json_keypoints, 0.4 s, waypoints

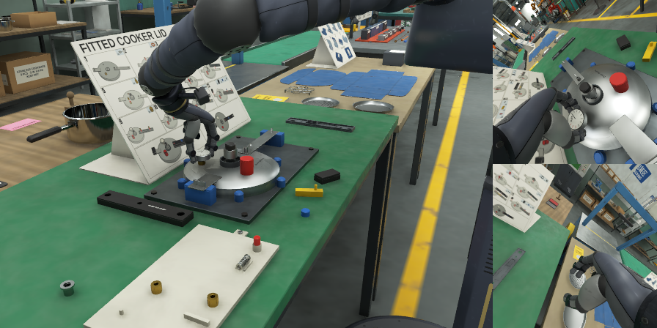R 419 -437 312, 0 0 -100, 100 0 0, 40, tips 15 19 124, 24 75 125, 6 74 125, -10 40 66, -21 39 60. L 505 281 70, 0 0 -100, 0 100 0, 36, tips 16 -21 124, 24 -72 125, 6 -73 125, -10 -43 56, -22 -42 51. Camera -138 1005 457, 53 -75 -39, -82 -58 -1
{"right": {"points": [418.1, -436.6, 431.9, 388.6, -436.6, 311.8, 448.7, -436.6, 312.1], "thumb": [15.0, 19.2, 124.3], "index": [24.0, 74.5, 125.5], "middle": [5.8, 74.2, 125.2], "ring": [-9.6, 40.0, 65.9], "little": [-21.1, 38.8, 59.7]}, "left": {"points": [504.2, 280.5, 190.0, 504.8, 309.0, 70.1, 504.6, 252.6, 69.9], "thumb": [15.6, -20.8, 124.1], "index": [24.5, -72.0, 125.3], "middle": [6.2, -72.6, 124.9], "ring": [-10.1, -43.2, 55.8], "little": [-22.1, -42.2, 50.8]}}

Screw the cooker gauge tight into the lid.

{"right": {"points": [418.1, -436.5, 431.8, 388.3, -436.5, 311.7, 449.0, -436.5, 312.0], "thumb": [15.2, 18.8, 124.3], "ring": [-9.7, 40.0, 65.4], "little": [-20.8, 38.8, 59.7]}, "left": {"points": [504.5, 281.0, 190.8, 514.0, 299.6, 70.8, 495.1, 262.7, 70.8], "thumb": [16.1, -36.3, 120.6], "index": [23.1, -62.9, 123.4], "middle": [6.2, -65.3, 123.0], "ring": [-10.2, -43.5, 55.6], "little": [-21.5, -41.7, 51.2]}}
